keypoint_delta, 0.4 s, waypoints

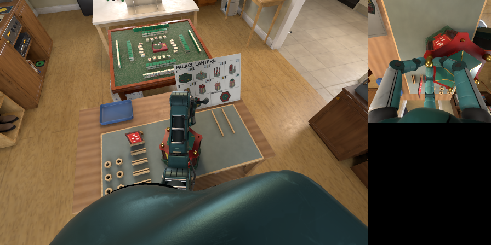R 6 671 442, 0 100 0, -25 0 -97, 12, tips 0 -19 152, 13 8 151, -8 5 150. Base. Head -37 57. Camera 893, 0 84 54, 100 0 0

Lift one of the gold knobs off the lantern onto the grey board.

R500500500t500501500i500499500m498501501 B500500500
